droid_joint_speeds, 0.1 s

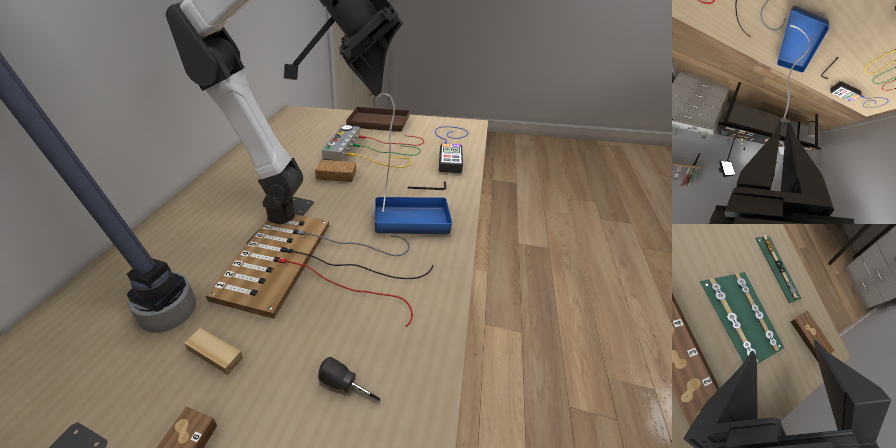R joints -45 -7 129 52 47 53, 315 -355 110, 54 43 -73, 84 -22 49, 75. L joints -8 -23 82 84 100 13, 263 348 303, 55 25 -80, -42 91 0, 9. Camera 484 -270 512, -36 71 -60, 91 41 -6

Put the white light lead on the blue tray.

[0.00, 0.00, 0.00, 0.00, 0.00, 0.00, 0.00, -0.35, 0.07, -0.05, 0.00, 0.00, 0.01, 1.00]
